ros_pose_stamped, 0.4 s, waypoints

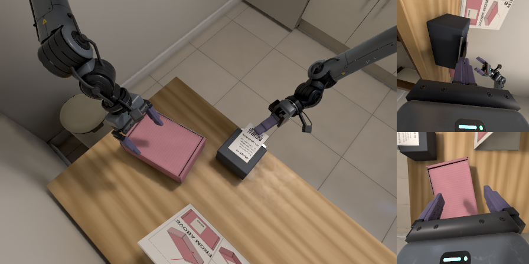R 478 -80 957, 8 46 -88, 99 -11 3, 94. L 275 203 868, 86 -48 -16, 14 -7 99, 0. Base. Camera 658 149 1595, -37 -15 -92, -44 90 3
right_pose: {position: {x: 0.4776, y: -0.0799, z: 0.9572}, orientation: {x: -0.721, y: -0.649, z: -0.189, w: 0.150}}
right_gripper: {position: 0.0937}
left_pose: {position: {x: 0.2754, y: 0.2032, z: 0.8679}, orientation: {x: 0.656, y: 0.388, z: 0.327, w: 0.559}}
left_gripper: {position: 0.0002}
base: {forward: 0.0000, left: 0.0000, turn_left: 0.000}

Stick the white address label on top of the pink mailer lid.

right_pose: {position: {x: 0.4882, y: -0.0784, z: 0.9576}, orientation: {x: -0.714, y: -0.657, z: -0.188, w: 0.152}}
right_gripper: {position: 0.0553}
left_pose: {position: {x: 0.2812, y: 0.1671, z: 0.9224}, orientation: {x: 0.656, y: 0.396, z: 0.334, w: 0.549}}
left_gripper: {position: 0.0001}
base: {forward: -0.0001, left: 0.0002, turn_left: 0.000}
